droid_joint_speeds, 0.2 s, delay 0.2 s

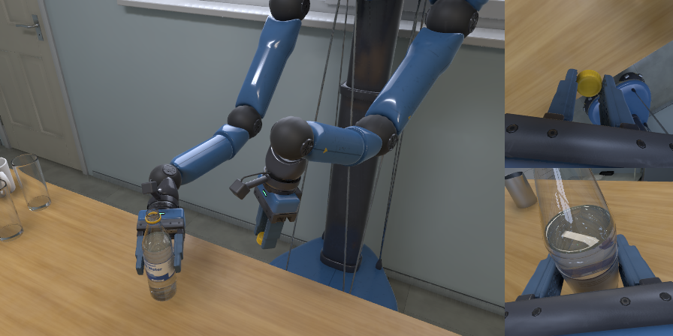R joints 7 33 60 63 -44 111, 802 -172 109, 81 51 -28, 54 -84 1, 62. L joints -18 48 68 7 -108 158, 672 -1 153, 10 -16 -98, -68 -73 5, 30. Torso joints 696. Camera 1235 262 702, -75 -39 -53, -46 89 0

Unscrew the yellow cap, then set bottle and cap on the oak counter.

[0.01, 0.05, -0.22, 0.17, 0.06, -0.23, 0.40, -0.02, -0.03, -0.61, -0.24, 0.39, -0.06, 1.00, 0.000]
